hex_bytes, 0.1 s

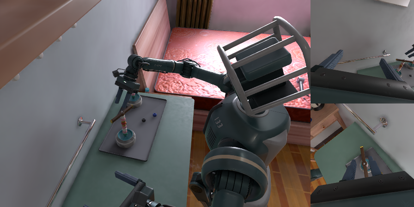R -167 698 766, -36 80 -47, -79 0 61, 37. L -134 553 263, -86 14 49, 51 16 85, 110. Base. Camera 1769, 0 68 74, 100 0 0

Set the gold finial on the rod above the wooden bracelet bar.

80F8007ED800800800AAC8117FD7FE800800800000800800800
